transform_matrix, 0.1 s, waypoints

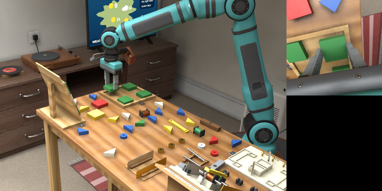R 617 -437 53, 0 0 -100, 13 -99 0, 52. Base. Camera 1343 897 702, -51 -75 -42, -83 55 3
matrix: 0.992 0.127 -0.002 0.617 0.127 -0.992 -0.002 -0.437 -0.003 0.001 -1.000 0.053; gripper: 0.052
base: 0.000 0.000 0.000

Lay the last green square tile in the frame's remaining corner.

matrix: 0.992 0.127 -0.002 0.618 0.127 -0.992 -0.001 -0.437 -0.002 0.001 -1.000 0.045; gripper: 0.042
base: 0.000 -0.001 0.000
